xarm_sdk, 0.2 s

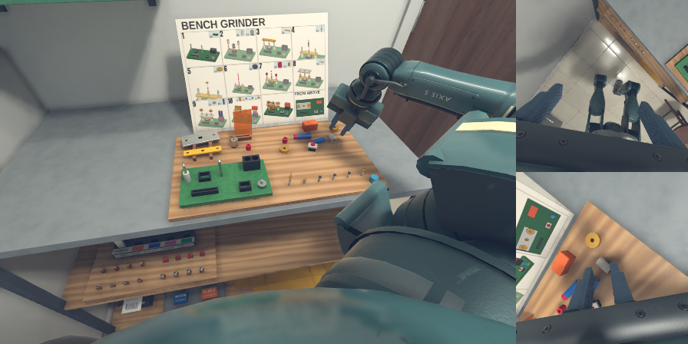R 358 -568 62, 34 -20 -92, -90 -34 -26, 24. L 376 179 340, 0 0 -100, 0 -100 0, 110. Base. Head -40 46. Camera 91 -52 441, 53 -45 -72, -65 -76 0
right.set_servo_cartesian([358.0, -567.9, 62.1, -164.0, -17.2, -74.1])
right.set_gripper_position(183)
left.set_servo_cartesian([375.8, 179.1, 339.8, 179.9, 0.0, 0.0])
left.set_gripper_position(850)
base.move(0.0, 0.0, 0.0)
head.move(-40.2, 45.8)

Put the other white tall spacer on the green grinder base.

right.set_servo_cartesian([357.8, -568.3, 60.4, -164.9, -22.4, -66.3])
left.set_servo_cartesian([375.8, 179.0, 339.7, 179.9, 0.0, 0.0])
base.move(0.0, 0.2, 0.0)
